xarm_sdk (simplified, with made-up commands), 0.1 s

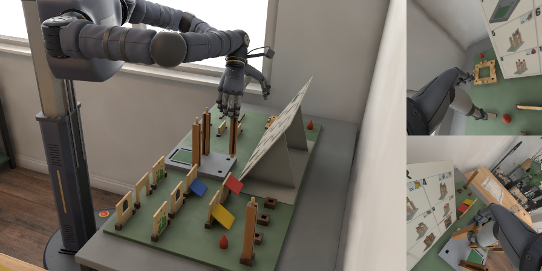R 562 -139 236, 0 -1 -100, -1 -100 1, 17, tips 15 30 124, 20 63 125, 4 62 125, -13 57 122, -28 59 109. L 600 239 134, 0 -1 -100, -97 -26 0, 88, tips 15 5 125, 21 -97 127, 4 -99 125, -12 -100 122, -28 -100 105. Base. Camera 648 -1292 784, -14 87 -48, 99 17 2
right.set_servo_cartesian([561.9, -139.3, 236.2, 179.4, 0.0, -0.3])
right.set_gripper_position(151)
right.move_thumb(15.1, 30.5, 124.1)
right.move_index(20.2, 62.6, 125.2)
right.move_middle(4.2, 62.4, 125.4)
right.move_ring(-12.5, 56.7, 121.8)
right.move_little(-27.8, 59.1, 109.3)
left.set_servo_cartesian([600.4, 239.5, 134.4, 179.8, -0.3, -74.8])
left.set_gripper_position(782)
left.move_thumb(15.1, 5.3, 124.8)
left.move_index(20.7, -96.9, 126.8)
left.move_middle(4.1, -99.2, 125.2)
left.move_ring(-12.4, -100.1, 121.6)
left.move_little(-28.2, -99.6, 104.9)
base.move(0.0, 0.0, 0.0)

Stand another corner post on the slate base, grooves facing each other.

right.set_servo_cartesian([550.8, -105.5, 220.0, 179.4, 0.0, -8.8])
right.set_gripper_position(19)
right.move_thumb(15.4, 45.8, 119.9)
right.move_index(20.0, 53.4, 122.4)
right.move_middle(4.0, 56.3, 123.4)
right.move_ring(-12.5, 56.6, 121.8)
right.move_little(-27.4, 59.5, 109.3)
left.set_servo_cartesian([600.2, 239.4, 134.2, 179.8, -0.3, -74.9])
left.set_gripper_position(784)
left.move_thumb(15.3, 5.5, 124.7)
left.move_index(20.8, -101.4, 125.0)
left.move_middle(4.1, -99.8, 125.2)
left.move_ring(-12.5, -100.8, 121.6)
left.move_little(-28.2, -100.1, 104.5)
